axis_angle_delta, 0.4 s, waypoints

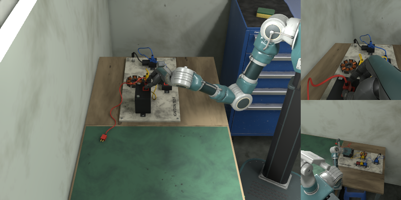R 320 -603 126, 30 -64 -71, -87 -49 7, 6, tips 16 31 124, 15 59 126, 7 45 63, -10 43 56, -22 42 51. Base. Camera 1387 66 1096, -65 -40 -65, -52 86 -1

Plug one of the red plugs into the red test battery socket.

position: 0.1 0.0 -0.9; rotation: 0.32 0.95 -0.06 0.9; gripper: 0.0; thumb: 0.2 3.0 -1.3; index: 0.6 -2.9 -1.5; middle: 0.0 0.0 0.0; ring: 0.0 0.0 0.0; little: 0.1 -0.1 0.1
base: 0.0 0.0 0.0
